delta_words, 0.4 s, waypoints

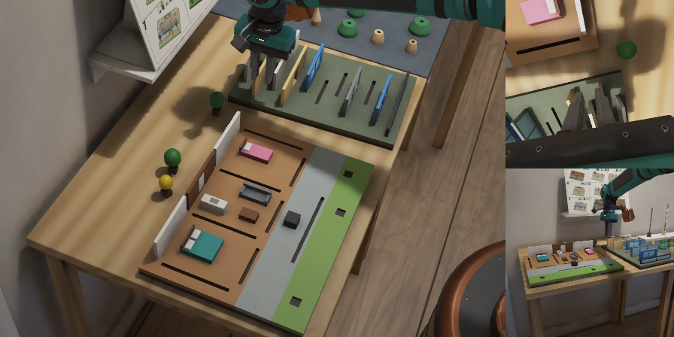R 65 970 1095, 0 100 0, -93 0 37, 18. Camera 1830, 4 75 66, 100 -5 0

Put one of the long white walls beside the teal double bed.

R right 50 down 10 away 97 tipaway 1 ccw 1
